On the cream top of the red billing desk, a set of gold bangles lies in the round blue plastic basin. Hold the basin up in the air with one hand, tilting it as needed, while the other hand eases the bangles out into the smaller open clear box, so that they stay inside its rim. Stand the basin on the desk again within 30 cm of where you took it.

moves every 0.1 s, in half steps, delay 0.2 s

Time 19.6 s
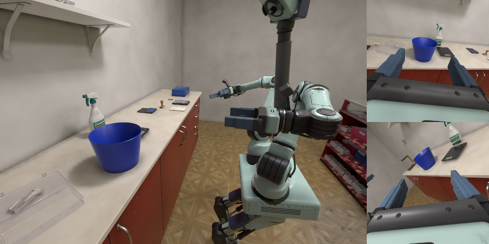C523 R551570527416507446453543577094e642545500 L530549367409507540541503591094e620541408

hold
R500494500e494490498 L500494500e513500492
R500482500e483472493 L500482500e533494481
R497462500e474448489 L499462502e547484472
R497444500e469434485 L497446500e547474467
R494434501e469428485 L497434500e540468472
R497438500e472430488 L497438500e528466478
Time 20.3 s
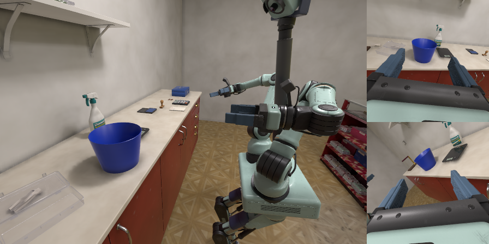C523 R551565527416507446453543577094e639538499 L530544367409507540541503591094e626539405

R497440500500500503500e474432489 L498440499e519464484
R498446499e474434492 L499446502502500501500e512466489
R498450499e471434492 L498450499e510468490
R501462498e466436493 L500462500500500500500e506472495
R503480500500500497500e467450494 L503480500e508486496
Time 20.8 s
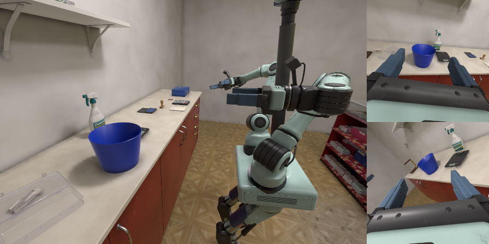C523 R550552527416506446453542578094e633524496 L530531367409506540541503591094e631532401

R504496501e476472496 Le507496497
hold
hold
L507496497500500500500
hold
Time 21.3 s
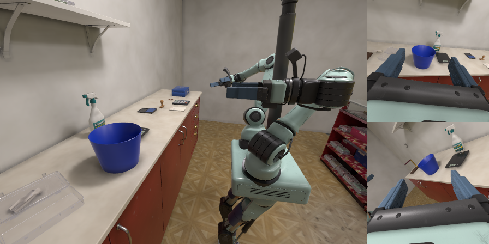C523 R551550527416507446453543577094e628517495 L530529367409507540541503591094e632530400

R493498500500500500460 L493500503501500498494
R487502494501500498460 L495508504501502496500
R480504483501500498460 L497518508503506492500
R457510467505502496485 L488536514507510483500
R432514454506504495500 L478554521511514474500
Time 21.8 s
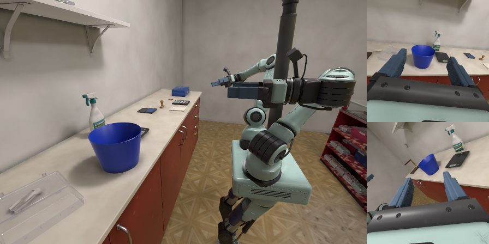C523 R550550526416508446454543578054e628517495 L530529367409508541542502591088e632530400

R413518443507506493500 L473570528513518468500
R406520436509506491500 L475576532514520463500
R404520435509506491500 L479576534512522462500
R404520432510506492500 L483576535512522459500
R402520434510506492500 L486574534510522461500
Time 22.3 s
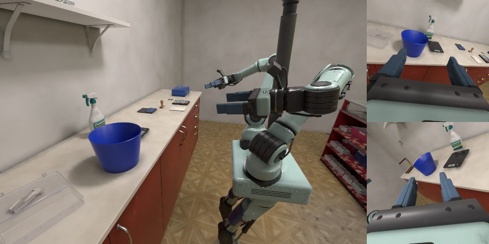C523 R533554514415515449458540581050e628516492 L525543373419524554551483584088e625523394

R401522433510508492500 L489572534509522460500
R402522434509508491500 L491568533506522460500
R401522433509508491500 L494566533503524458500
R401520433509506491500 L495564531499522460500
R401522433509506491500 L496562527496522461500
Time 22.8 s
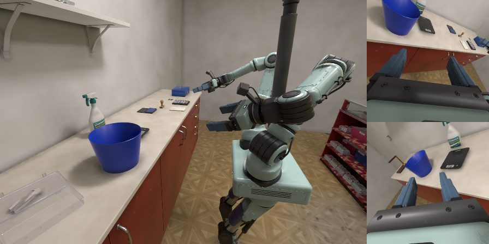C523 R512558500414523455465537586050e622514494 L523559380439542568556462574088e615516386

R401522433509506491500 L496558524493522461500
R402520434510506492500 L493554520489522460500
R401520433510506492500 L487550515486522461500
R400520434510506492500 L480546511481522465500
R400520434509508491500 L468540507477522467500
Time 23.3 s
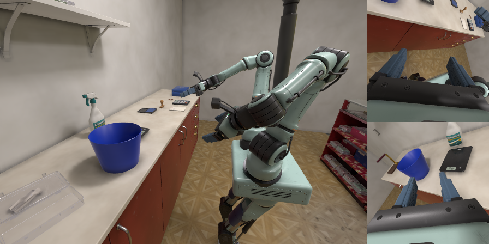C523 R490563485414532460470533590050e608513497 L522571385467560572555450567088e601510380

R400520434509508491500 L456534503472520470500
R401520433510508492500 L436522501467518477500
R401520433509506494500 L418512501463516484500
R401520433509506494500 L397496503461512492500
R400520434507506493500 L385484510463510501500
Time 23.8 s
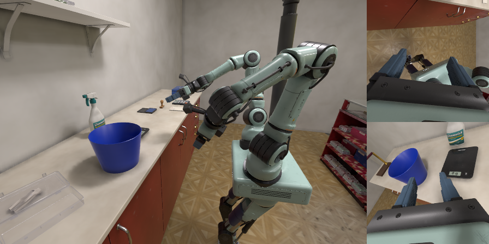C523 R469568471414540467477528593050e587513497 L511578386491579561554453569088e584508372

R400520434509506491500 L376470516467506509500
R401518435510506492500 L375460522470502515500
R401518435510506492500 L376450530473498520500
R401518435510506492500 L380442535477496523500
R401518435509508491500 L385434541483496525500
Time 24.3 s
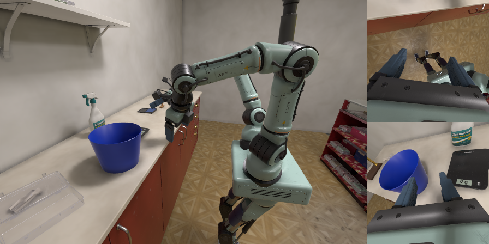C523 R448572457416547473482523596050e565518491 L485572390489591539559474576088e566510365

R401518435509508491500 L390426545486494527500
R403516436509506494500 L398422548490492527500
R408516440509506494500 L406422546494492530500
R424514451508504496500 L425434540496492524500
R443512462505504496500 L445450530496494519500
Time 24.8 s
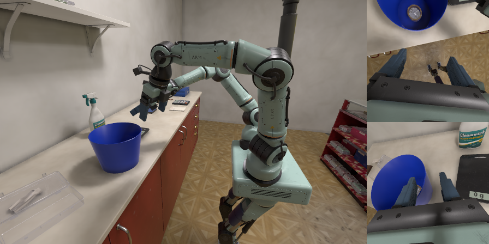C523 R428576443418554481488517598050e544531483 L462556399471591529559494581088e550515361

R469506478 L468470517
hold
R497498498 L499496502500500503500
hold
hold
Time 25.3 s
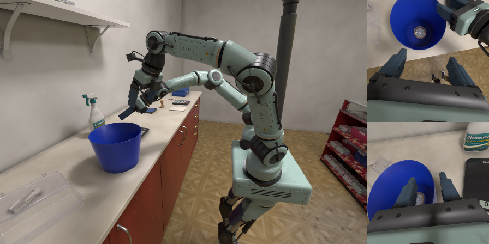C523 R420578438419556483490515598050e536538478 L455550403462589526557500582088e544517361

R494508501
R490516500
R481534499
R475544497
R471554496
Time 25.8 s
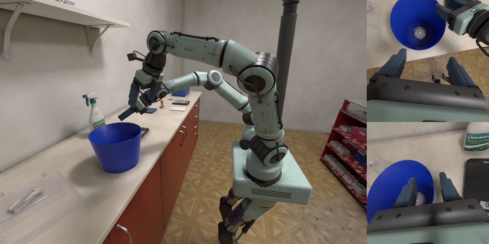C523 R419580438418555483490515598050e535539477 L455550403462588526557500582088e545517361

R472556498
R477546498
R484534498
R491516499
R496508499500502500500
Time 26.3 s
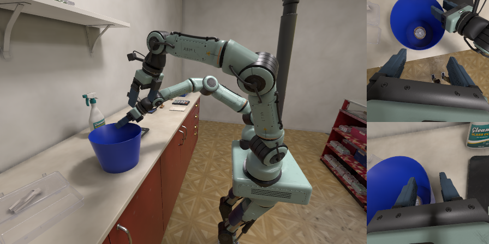C523 R413591437418555483490515598050e530546475 L455550403462588526557500582088e545517361

hold
R500500500500500500460
R500500500500500500460
R500500500500500500464
hold
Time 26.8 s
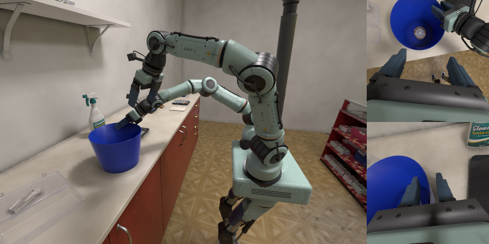C523 R413592437418555484490515598011e529547474 L455550403462588526557500582088e545517361

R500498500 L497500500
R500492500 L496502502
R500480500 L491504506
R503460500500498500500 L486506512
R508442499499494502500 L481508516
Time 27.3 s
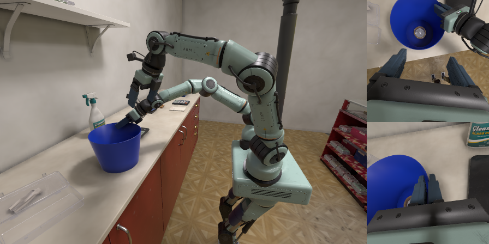C523 R413591437418556484491514599010e529547474 L454550404462588526557500582088e544517361

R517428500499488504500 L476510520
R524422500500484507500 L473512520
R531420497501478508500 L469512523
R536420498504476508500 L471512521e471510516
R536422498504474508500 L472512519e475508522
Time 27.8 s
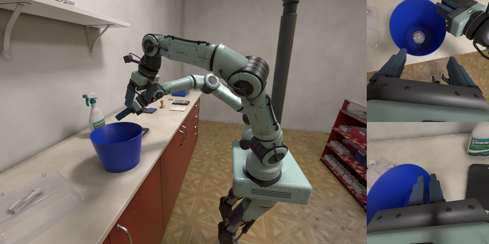C523 R416576437418553478482514597000e533542480 L449552408462589526557500582088e538520363

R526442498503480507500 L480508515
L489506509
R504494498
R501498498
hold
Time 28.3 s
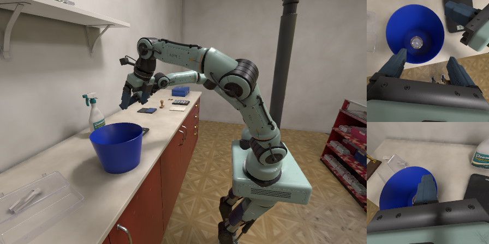C523 R421566437419550468469511595000e537539486 L445554411462588526557500582088e534522366

hold
R500510500501504496540
R502522501500508490540 L500500500
R504542501501514481538
R505558503500520473500
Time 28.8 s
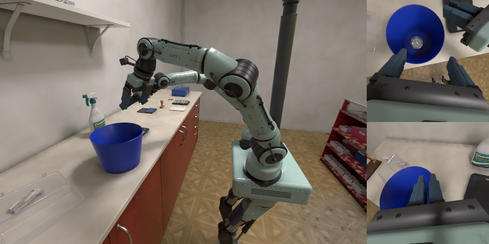C523 R421567437420552470471511595040e537539485 L445554411462588526557500582088e534522366

R502572501502522470500
R497578500501522471500
R488578496501516478500
R481576496500510486500
R475572494
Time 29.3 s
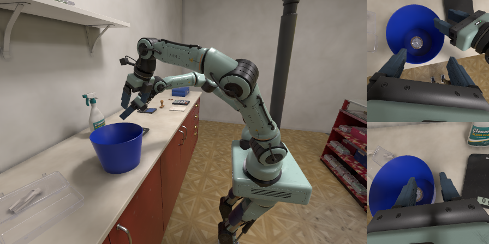C523 R421581437428567481488515598050e532543479 L445554411462588526557500582088e534522366

R472566495501502498500
R475552494
R481538496
R491520496
hold
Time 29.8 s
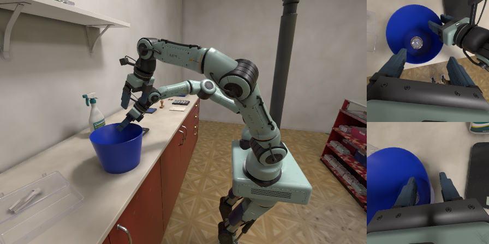C523 R416594436430569483490515598050e527552475 L445554411462588526557500582088e534522366

R500502500
R500500500500500500460
R500500500500500500460
R500500500500500500460
R500500500500500500482
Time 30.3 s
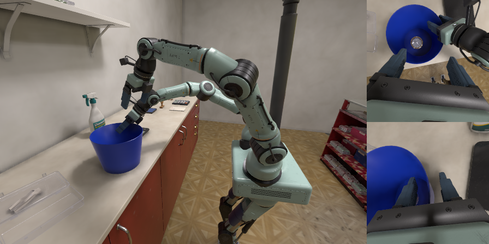C523 R416596436429569483490515598017e526553474 L445554411462588526557500582088e534522366

R500500500
hold
R500498500
R500492500
R500480500
R503462500502498501500
R507446500500496503500
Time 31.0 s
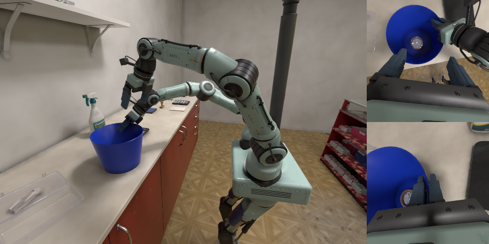C523 R416595436430569483491515598012e526553474 L445554411462588526557500582088e534522366

R514432500502490504500
R522422501501484506500
R529416501500478507500
R533416501500476510500
R536418501500474510500
